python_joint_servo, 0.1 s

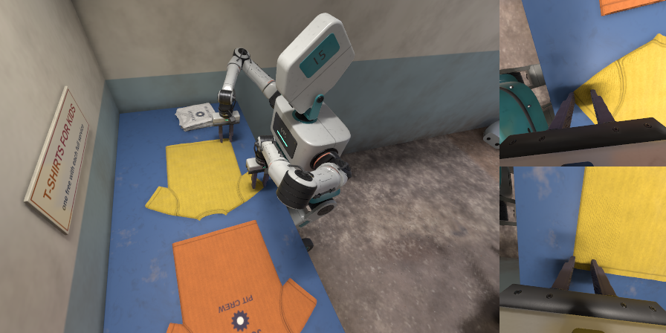R joints 130 64 -124 134 -76 81 -23, 323 -255 16, 0 0 -100, 100 -6 0, 38. L joints 122 23 -107 134 110 -68 9, 257 68 15, 0 0 -100, 100 -6 0, 40. Torso joints 206. Base. Camera 564 619 858, -27 -60 -76, -94 33 8
right.servo_j([2.264, 1.113, -2.164, 2.332, -1.331, 1.409, -0.400])
right.gripper.move(0.038)
left.servo_j([2.128, 0.409, -1.870, 2.346, 1.916, -1.181, 0.158])
left.gripper.move(0.040)
torso.move(0.206)
base.move(0.000, 0.000, 0.000)

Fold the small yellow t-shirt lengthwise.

right.servo_j([2.255, 1.112, -2.168, 2.333, -1.340, 1.403, -0.399])
left.servo_j([2.122, 0.406, -1.877, 2.347, 1.905, -1.176, 0.162])
